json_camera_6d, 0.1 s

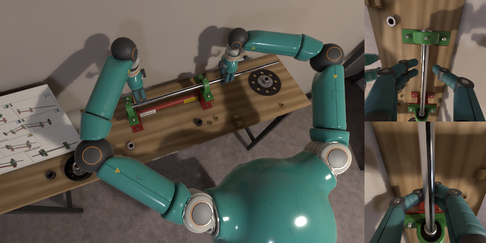R 189 -194 921, -3 42 91, 34 86 -39, 0, tips 0 1 141, 12 3 144, -12 3 144. L -167 -105 784, -1 42 91, -35 -85 39, 28, tips 0 23 145, 12 -22 147, -12 -22 147. Base. Camera 841, 1 -42 -91
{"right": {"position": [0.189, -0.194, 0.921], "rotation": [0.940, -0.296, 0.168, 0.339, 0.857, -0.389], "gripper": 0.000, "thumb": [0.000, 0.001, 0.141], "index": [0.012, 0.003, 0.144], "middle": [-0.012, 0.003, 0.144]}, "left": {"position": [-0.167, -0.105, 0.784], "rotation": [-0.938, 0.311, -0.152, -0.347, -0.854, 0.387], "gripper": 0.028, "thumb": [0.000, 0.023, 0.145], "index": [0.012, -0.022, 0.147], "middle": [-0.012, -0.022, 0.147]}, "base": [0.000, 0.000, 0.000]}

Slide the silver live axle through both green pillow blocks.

{"right": {"position": [0.189, -0.195, 0.918], "rotation": [0.941, -0.295, 0.168, 0.338, 0.856, -0.390], "gripper": 0.000, "thumb": [0.000, 0.022, 0.126], "index": [0.012, -0.015, 0.133], "middle": [-0.012, -0.017, 0.133]}, "left": {"position": [-0.137, -0.104, 0.814], "rotation": [-0.938, 0.312, -0.151, -0.346, -0.855, 0.387], "gripper": 0.029, "thumb": [0.000, 0.024, 0.146], "index": [0.012, -0.023, 0.147], "middle": [-0.012, -0.022, 0.147]}, "base": [0.000, 0.000, 0.000]}
